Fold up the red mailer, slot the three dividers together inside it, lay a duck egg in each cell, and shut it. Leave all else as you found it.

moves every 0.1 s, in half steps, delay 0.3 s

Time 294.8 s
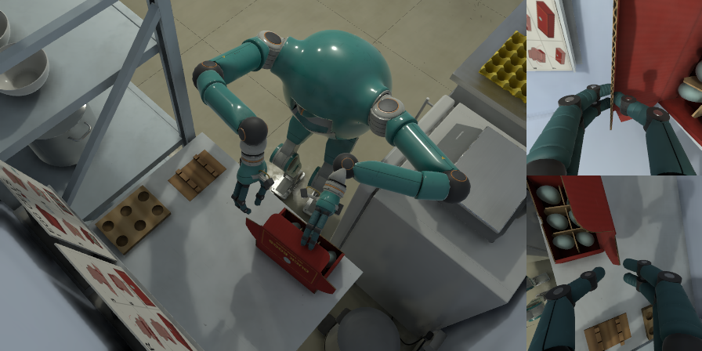C563 R502785373501589455422473444025t500478646i512521647m488521647e470760461 L542789346455530416521595523000t500505643i512492646m488492647e642773382

L495530492
L496528494502500498500
Lt500470479m500525488
hold
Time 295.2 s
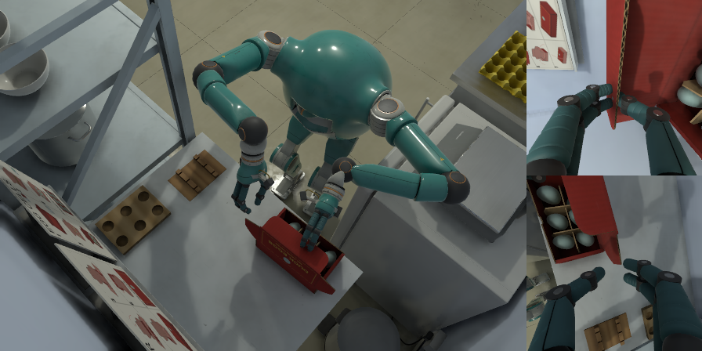C563 R502785373501589455422472444025t500478646i512521647m488521647e470759461 L542792346455526415517597520000t500506644i512491646m488492646e642774381

hold
L500508496513498489500t500483491i500514495m500513495
L502492498519498483500t500500499i500501500m500501500
L500480496526498478500t500501500i500499500m500499500
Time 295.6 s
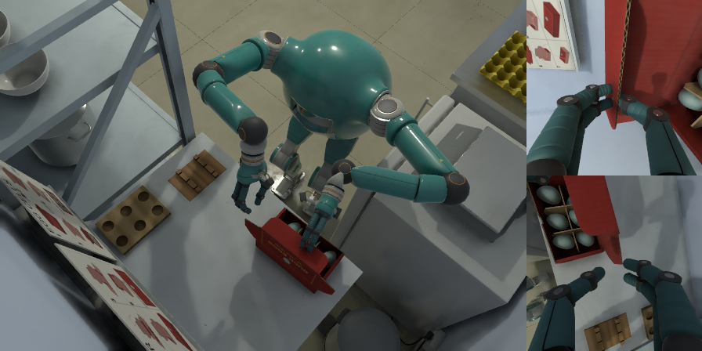C563 R502785373501589455422472444025t500478646i512521647m488521647e470759461 L542793345454523414515597518000t500506644i512491646m488492646e642775381

L496470494528500474500t500502499i500497500m500497500
L495466492530500474500t500503499i500496500m500496500
L496464494530500476500t500509500i500492500m500492500
L506460504528500478500t500512501i500489500m500488499
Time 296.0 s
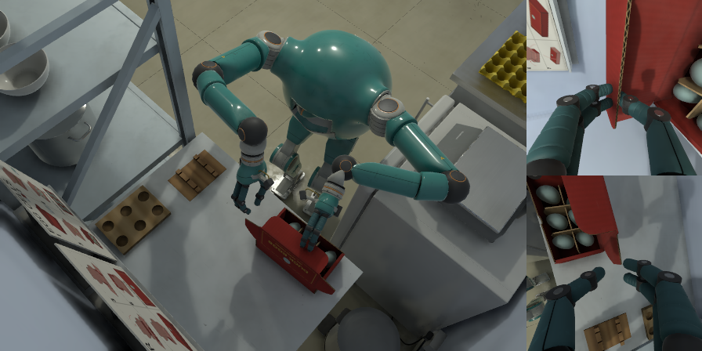C563 R502785373501589455422473444025t500478646i512521647m488521647e470760461 L542790346457536417524593529001t500509645i512490646m488491647e640772382

L519454515523500481500i500493501m500491500
L542450509522502493500m500495500
L563456490526504504500m500499500
L577474459538506508500t500501500
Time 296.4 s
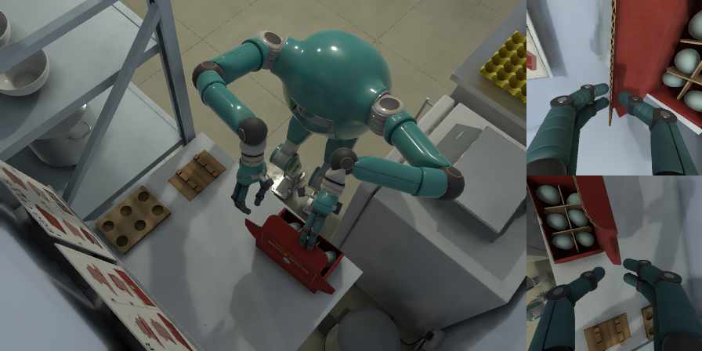C563 R502785373501589455422473444025t500478646i512521647m488521647e470759461 L542783345466560428540579547017t500516645i512482646m488483647e634766381

R500502498 L577496431549508511500e543510515
R496504494 L564514418553508512500e514508503
R493506489500502500500 L550522415551506511500e483508489
R491508483 L519534425546504507500e451504479
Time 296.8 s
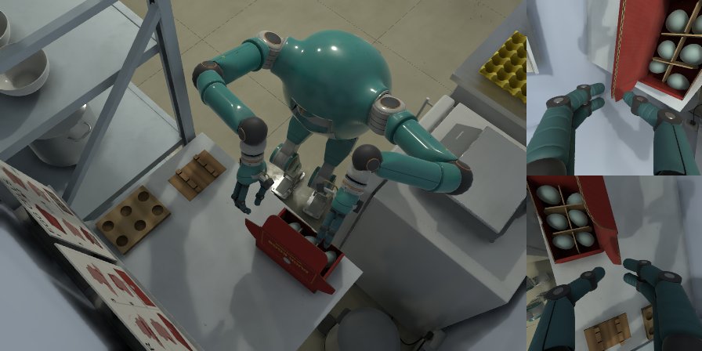C563 R502785373501589455422473444025t500478646i512521647m488521647e470759461 L554775343464574443542567561026t500521645i512479647m488479646e641764385

R489510481498500502500 L490544435540504505500e426502471
R489510481 L476546444536504504500
R491508483 L477542454522500501500
R493506487500502500500 L480534467508498501500
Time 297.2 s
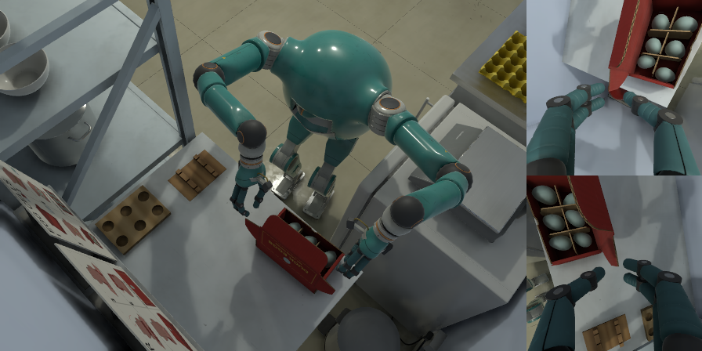C563 R501786371501589455422473444025t500478646i512521647m488521647e471760460 L564779327456587477541542581026t500522645i512479647m488479646e638766383

R496502494 L489518481
hold
hold
hold
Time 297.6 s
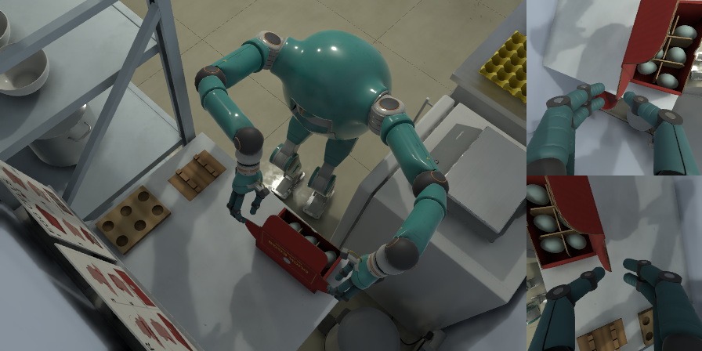C563 R499788367500589454422472445025t500478646i512521647m488521647e472761459 L559788317454589493542528586026t500522645i512479647m488479646e623768378

R504520496500500498500t500506500i500495500m500495500 L496518502500500498500t500495500i500506500m500505500
R506538494502500496500 L492536503502502496500
R509550493506500496500t500506500i500494500m500495500 L490548503506500496500t500495500i500506499
R511548493506500494500t500506500i500494500m500495500 L490550505506500494500t500495500i500506499m500505500
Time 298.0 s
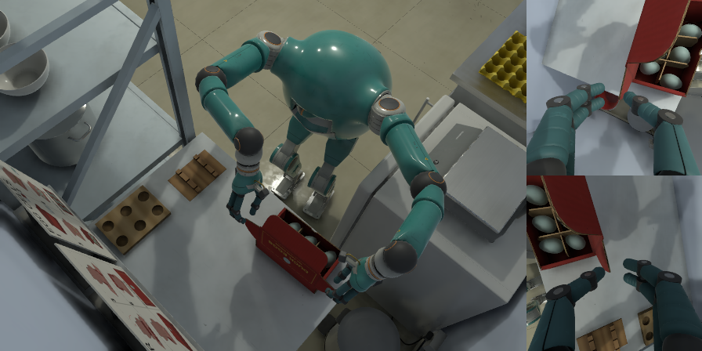C563 R499788367500589454421471445025t500478646i512520647m488521647e473761459 L559789317454589493541529587026t500522645i512479647m488479646e622768378

R509540493506500494500t500505500i500494500m500495500 L493540508506500494500t500495500i500506500m500505500
R504526496506500494500t500506500i500494500m500495500 L496526506506500494500t500495500m500505500
R500514498508500495500t500506500i500494500m500495500 L498514502508500495500t500495500i500505500m500505500
R500504500506500494500t500506500i500494500m500495500 L498506498506500494500t500501500i500505500m500505500
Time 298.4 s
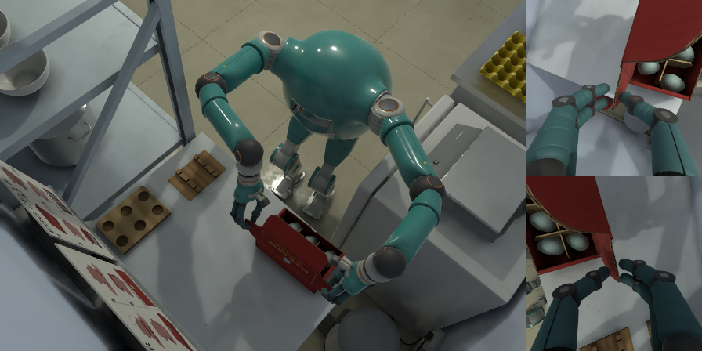C563 R501799366503590457420477444011t500486646i512513647m488514647e472766457 L557799318458591496543523587012t500515645i512486646m488485647e623771377

R500500500504500496500t500501499i500499499m500499499 L500500498504500496500t500502500i500505500m500505500
Rt500512493i500490495m500489495 Li500505500m500505500
Rt500524485i500481490m500480490 L500500500t500499500i500501500m500501500
R500500500500502500500t500531479i500476486m500474486 L500500500500498500500t500487494i500509495m500509495
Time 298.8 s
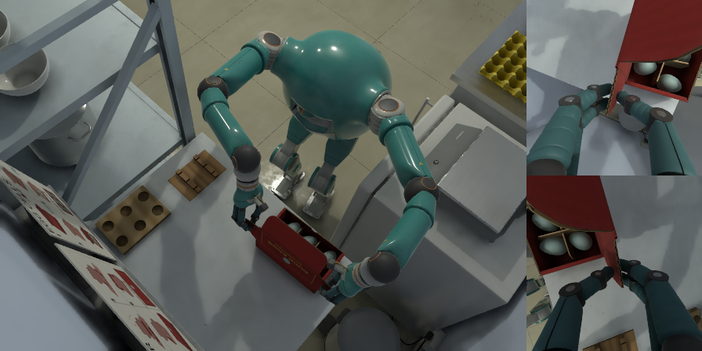C563 R501801365507592462420482443001t500492646i512508647m488511647e474768455 L556802318461592501543518588004t500512645i512492647m488490647e619772376

R502498502500510496500 L500500502504490498500t500475487i500517490m500518490
R504498504503520492500 L504500504508480499500t500469480i500523486m500524486
R506498506503538490500 L505498508510462499500
R511498509503554488500e508482503 L509498513510446499500m500524486
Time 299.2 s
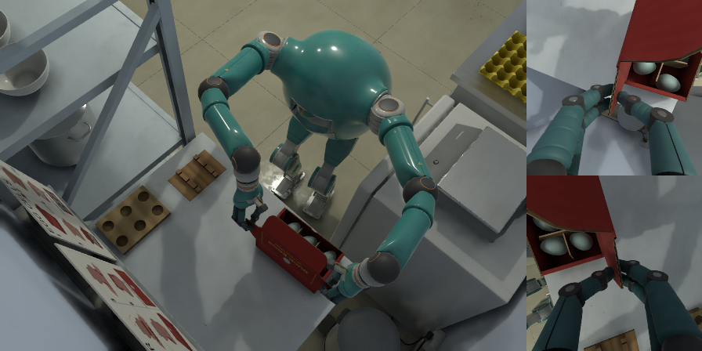C563 R501801365507592462419484444000t500494644i512506646m488509646e474768455 L556802318462592501542516589000t500511645i512496646m488493646e618772376

R517498511503566488500 L509496519512434497500t500472482
R521498511505572488500 L509496523514428497500m500525486e539484513
R523498510505574488500 L504498526512426497500
R526498506503574490500 L502498528510426497500
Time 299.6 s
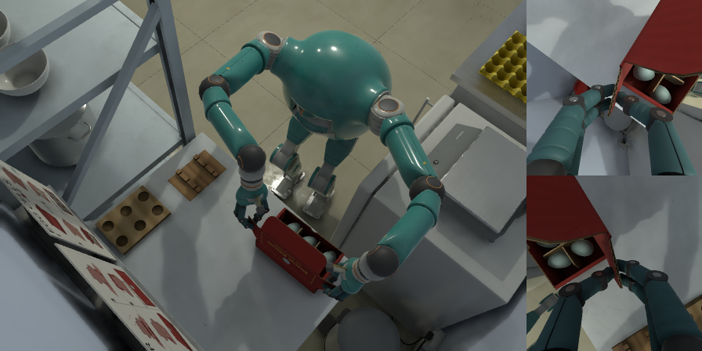C563 R503801367502593463404491472000t500494644i512505646m488509646e475766455 L557802320464593496513509599000t500509644i512497645m488493646e623772377

R526500502503572492500 L496498530510428497500
R526498496503568492500 L492498528508432497500
R527498492502564496500 L488498527506436498500
R527498488500558498500 L482498525502442500500
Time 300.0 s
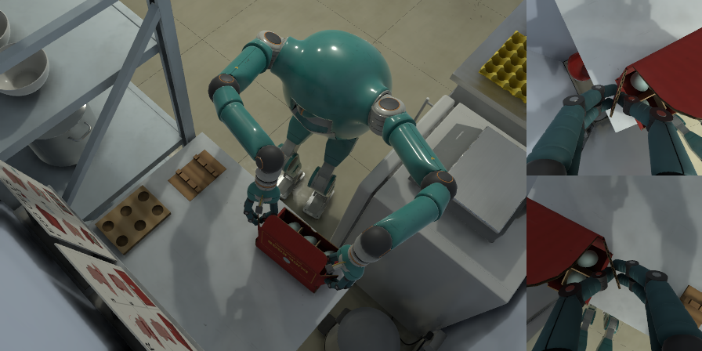C563 R509801368491595469403498525000t500494644i512505645m488510646e482763452 L558802326471595486460502592000t500509644i512498645m488493646e630769379

R525498486498546500500 L481498521500454500500
R521498485498536500500 L479498519500464500500
R517498485498526500500 L481500515502474500500
R515498487498516500500 L483500511502484500500
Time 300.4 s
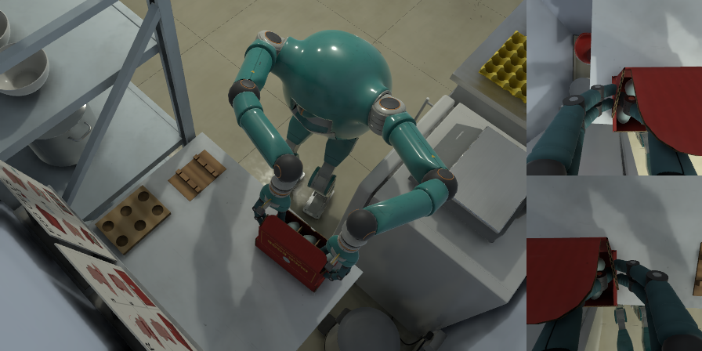C563 R514801367481596479424499565000t500494644i512506646m488509646e497762447 L556802331481595477424501565000t500509644i512497645m488494646e630767380

R511498491 L487498507i500524486m500522487
Ri500473485m500478488 L492498505500500502500
hold
hold
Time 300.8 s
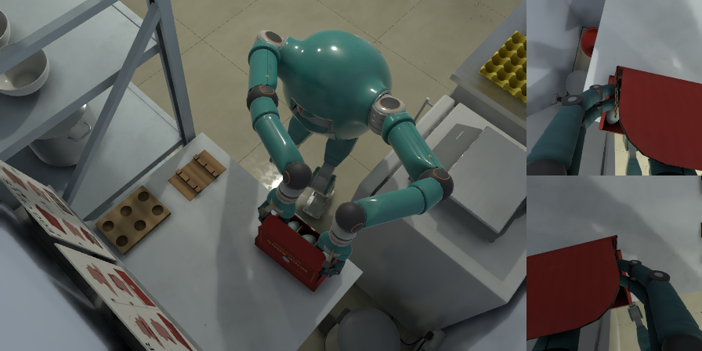C563 R516801364477596483437499578000t500494644i512508646m488507645e510764444 L553802333486596474414501550000t500509644i512495646m488496645e626766379

R510502503492496505500 L501504510497504508500
R515508509485496511500 L507508516491504517500
R521512517479496515500 L513514521486506525500i500526485m500520488
R526516524473496518500 L516518525482508533500
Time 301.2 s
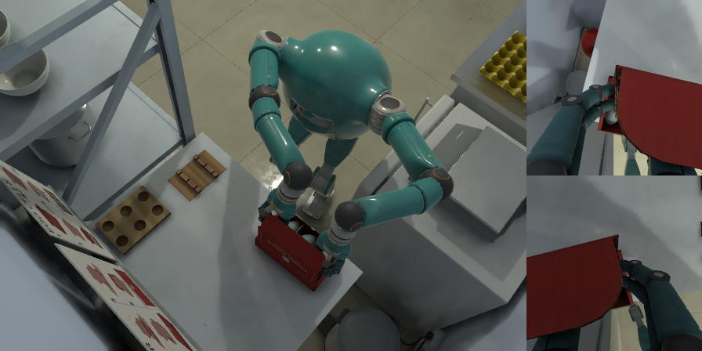C563 R516801364476595482437499578000t500494644i512509646m488506645e512764444 L553802333485595473413501550000t500509644i512495646m488496645e626766380

R528524526470494522500 L518524527480510537500
R528530526468494524500 L518530527477512541500
R526534524468494524500 L517536523475514540500
R525538520468494524500 L515540521475516538500
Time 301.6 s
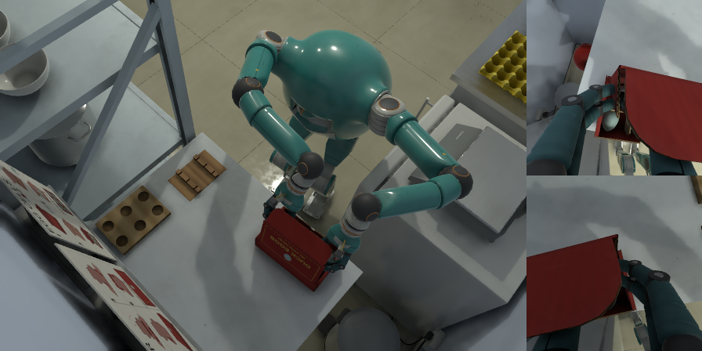C563 R519804368463587467438503578000t500494644i512508646m488506645e500760448 L556804337466586462416490553000t500509644i512495645m488496645e642769383

R523540516470496524500 L511542519476516534500
R519538513474496522500 L507540514478514531500
R514532507481494517500t500528481m500479489 L503534510482512525500
R512524503485494511500 L499526510489510517500
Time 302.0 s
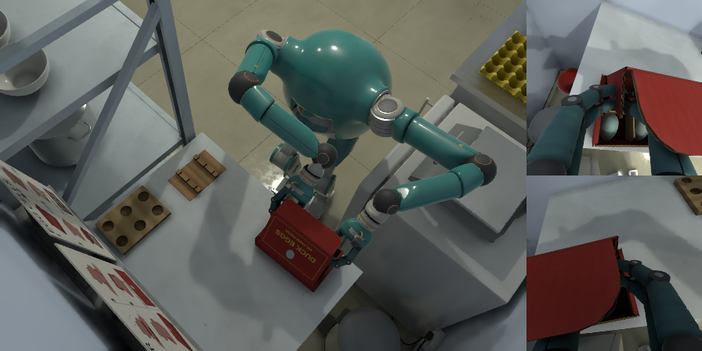C563 R523809373448568448436509576000t500494644i512508646m488506645e497757450 L561810341441564452425478563000t500510644i512496645m488496644e663773395

R508516501 L495518508495508508500t500470481i500524487m500519490
hold
hold
L494508504500506496500t500475485i500520490m500516492
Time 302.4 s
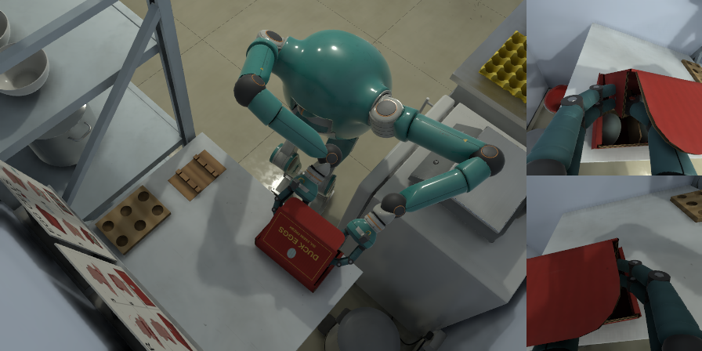C563 R525814375441552439434513574000t500494644i512509646m488506645e501757448 L562814343429547448433474569000t500510644i512496645m488496645e671773403

L496506502501510492500t500490495i500508496m500506497
L498506500497514490500t500501500i500499500m500499500
L502506500493516487500t500502500i500498500m500498500
L511504511493514489500t500503500i500498501m500497500e509506511
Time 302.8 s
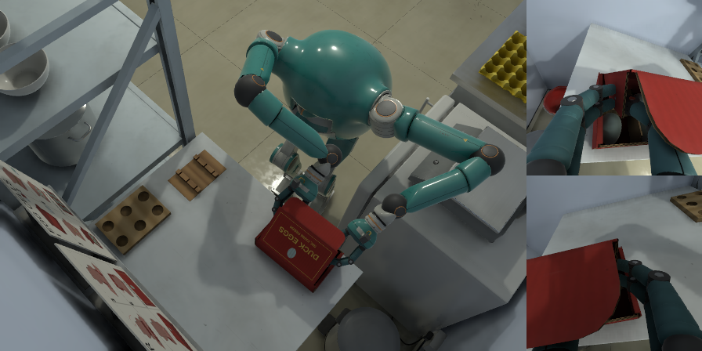C563 R525814375441552439434513574000t500494644i512508646m488506645e501758448 L562814343428548449434475571000t500510645i512495645m488496645e671773404

Re502496502 L521502521497512492500t500503500i500498500m500496500
L528498532503506490500t500511500i500488500m500486500
L536496530509502489500t500519500i500477499m500479501
L544484501509502493500t500525500i500468498m500473501
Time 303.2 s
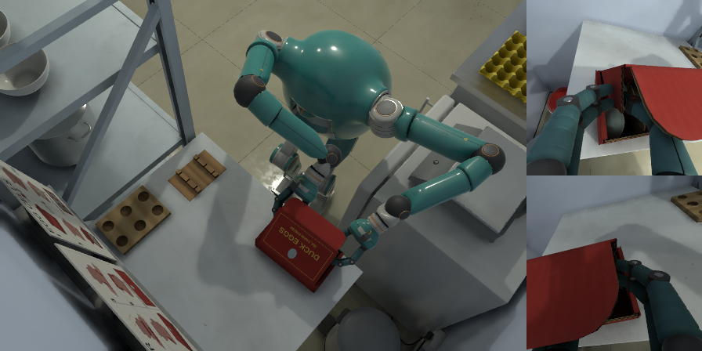C563 R525814374441552439434513574000t500494644i512508646m488507645e501758448 L564815345427551454439483578005t500513645i512490646m488493645e672774405

L553470463t500527500i500466498m500471501
L552458437506504498500i500480500m500479500
L541452429510508497500t500510500i500493501m500487500
L505448428516516493500
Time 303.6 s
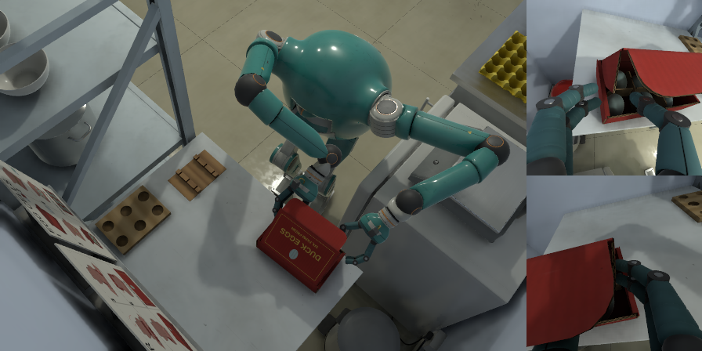C563 R525814374441552438434513574000t500494644i512507645m488507645e502757449 L573812347429557458440483578051t500535645i512464646m488469647e677773411

L466448432523522491500
L436458440527524490500
L421472453527524490500e382488404
L413494478527524490500e385488424
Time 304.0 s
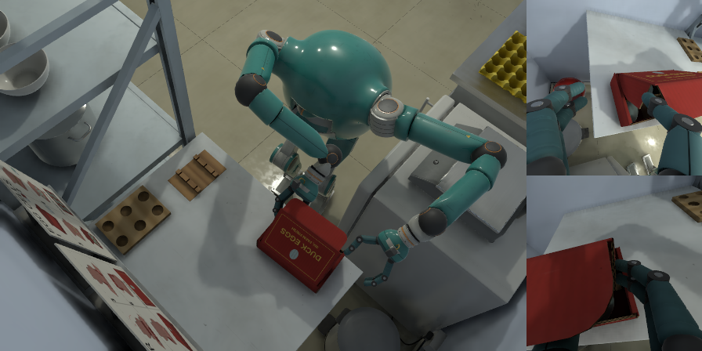C563 R525814374441552438434513574000t500494644i512507645m488507645e502757449 L577802333428563470446477581080t500549645i512451646m488453647e673774406

L412516500527524490500e390494441
L413534514527522490500
L412538522527522490500
L412538524527524490500
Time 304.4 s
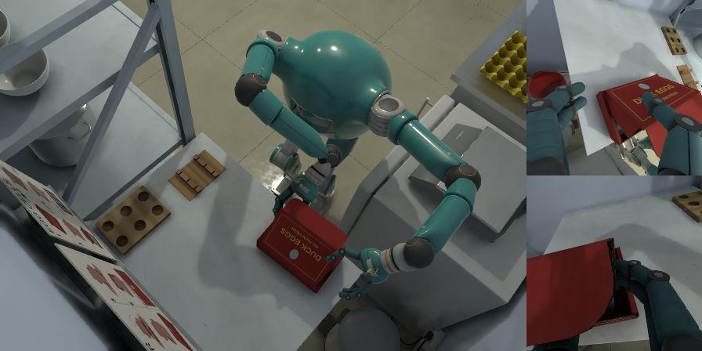C563 R525814374441552438434513574000t500494644i512507645m488507645e502757449 L560798326430572498460463584080t500549645i512452646m488452647e649771386

L412538522525524490500
L422536521519516491500
L439532520512510495500
L469530520
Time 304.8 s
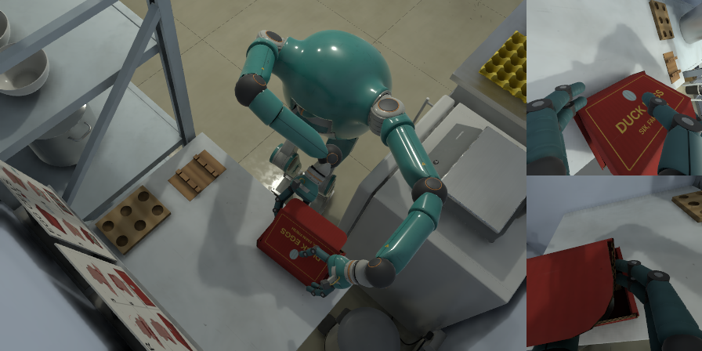C563 R525814374441552438434513574000t500494644i512507645m488507645e502757449 L541806332438575525471449581080t500549645i512452646m488452647e625774377

L493532522500502500500
L505530520498502502500
L505528518496502502500e534502500
L505522516494504502500e528494502
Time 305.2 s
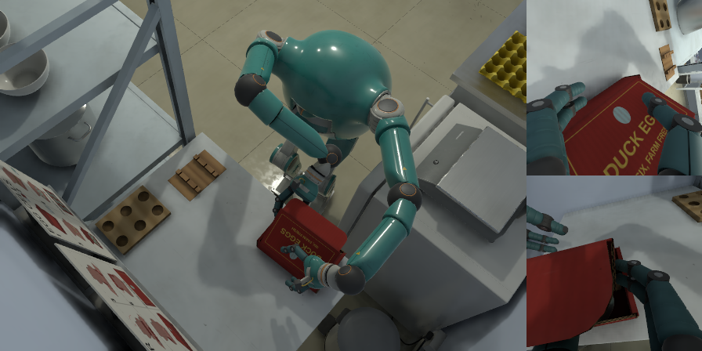C563 R525814374441553438434513574000t500494644i512507645m488507646e502757449 L531813337443574535475444579080t500549645i512452646m488452647e609778375

L505516514494506502500e520496501
L501510508496504500500e508498501
L502506500e502502500
hold
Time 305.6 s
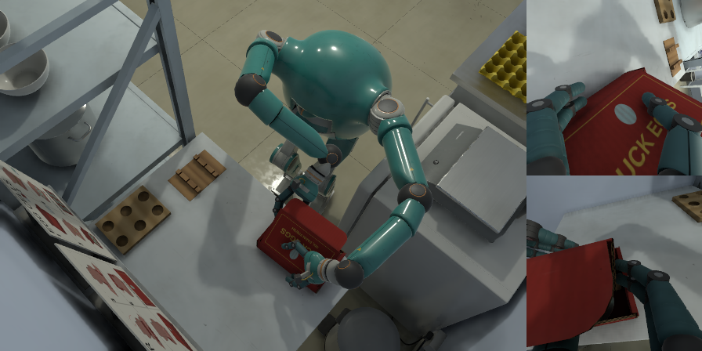C563 R525814374441553438434513574000t500494644i512507645m488507646e502757449 L531818341443575534478446582080t500549645i512452646m488452647e616778375

hold
L500500500
hold
R502504498502496500500t500516492i500487494m500488495
R500506498504494502500t500499500i500499500m500499500
